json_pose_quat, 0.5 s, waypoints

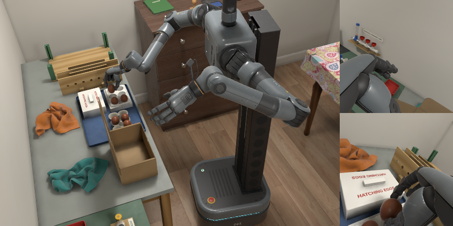R 619 -223 125, 26 15 -96, 77 -63 11, 22, tips 16 19 124, 25 69 125, 6 45 63, -14 43 56. L 418 395 486, 68 -45 -57, -56 -83 -1, 96, tips 17 13 122, 29 -106 123, 6 -107 125, -18 -107 121. Base. Camera 496 1480 1456, -8 -73 -68, -98 16 -6
{"right": {"position": [0.619, -0.223, 0.125], "rotation": [0.010, -0.889, -0.432, -0.149], "gripper": 0.022, "thumb": [0.016, 0.019, 0.124], "index": [0.025, 0.069, 0.125], "middle": [0.006, 0.045, 0.063], "ring": [-0.014, 0.043, 0.056]}, "left": {"position": [0.418, 0.395, 0.486], "rotation": [0.130, 0.847, -0.261, 0.443], "gripper": 0.096, "thumb": [0.017, 0.013, 0.122], "index": [0.029, -0.106, 0.123], "middle": [0.006, -0.107, 0.125], "ring": [-0.018, -0.107, 0.121]}, "base": [0.000, 0.000, 0.000]}

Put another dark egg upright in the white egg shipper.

{"right": {"position": [0.620, -0.245, 0.115], "rotation": [0.009, -0.889, -0.433, -0.148], "gripper": 0.007, "thumb": [0.018, 0.029, 0.122], "index": [0.025, 0.058, 0.122], "middle": [0.006, 0.044, 0.065], "ring": [-0.013, 0.043, 0.056]}}
